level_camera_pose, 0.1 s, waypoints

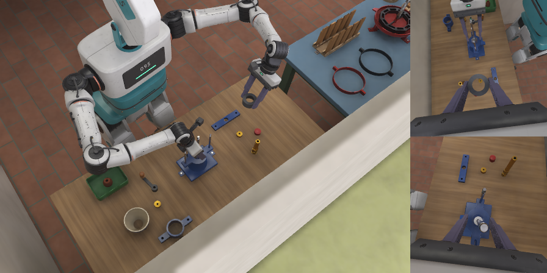R 28 1421 732, 27 94 20, 59 0 -80, 62. L 235 1262 888, -27 94 -20, -61 -1 80, 58. Base. Camera 1546, 4 87 49, 100 -4 0
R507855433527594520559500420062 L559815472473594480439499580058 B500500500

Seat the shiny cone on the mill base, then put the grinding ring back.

R507838433527594521561500421062 L558813471474595481440499580048 B500500499
